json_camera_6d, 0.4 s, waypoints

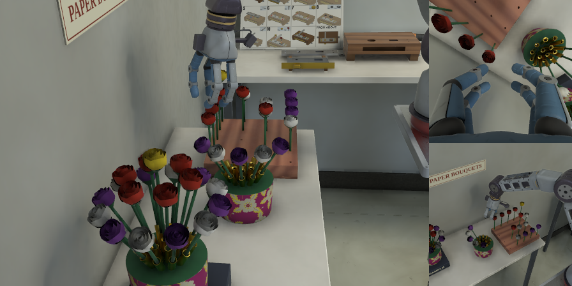R -11 -101 1039, -15 88 45, 50 46 -74, 40, tips 19 -28 147, 18 28 146, -18 28 147, -18 -28 147. Camera 575, -5 -88 -47
{"arm": {"position": [-0.011, -0.101, 1.039], "rotation": [0.854, -0.115, 0.507, 0.499, 0.458, -0.736], "gripper": 0.040, "thumb": [0.019, -0.028, 0.147], "index": [0.018, 0.028, 0.146], "middle": [-0.018, 0.028, 0.147], "ring": [-0.018, -0.028, 0.147]}}

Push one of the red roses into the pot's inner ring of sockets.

{"arm": {"position": [-0.030, -0.070, 1.090], "rotation": [0.914, -0.098, 0.395, 0.398, 0.419, -0.816], "gripper": 0.040, "thumb": [0.019, -0.028, 0.147], "index": [0.018, 0.028, 0.147], "middle": [-0.018, 0.027, 0.146], "ring": [-0.018, -0.028, 0.147]}}
